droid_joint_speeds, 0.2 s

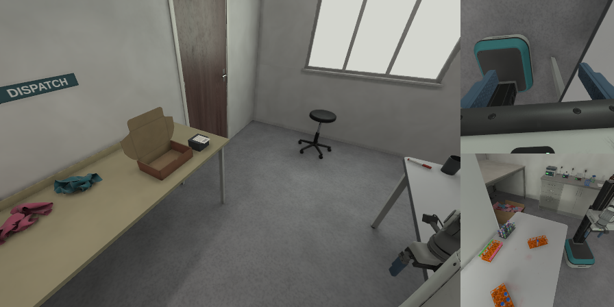R joints 46 21 120 0 38 -46, 367 -317 261, 0 0 -100, 0 -100 0, 110. Torso joints 574. Base. Camera 13 163 873, 81 14 -57, 18 -98 0

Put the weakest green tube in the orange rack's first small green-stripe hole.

[0.00, 0.08, -0.09, 0.00, 0.03, 0.00, 0.00, 0.000, 0.267, -0.018, -0.51]
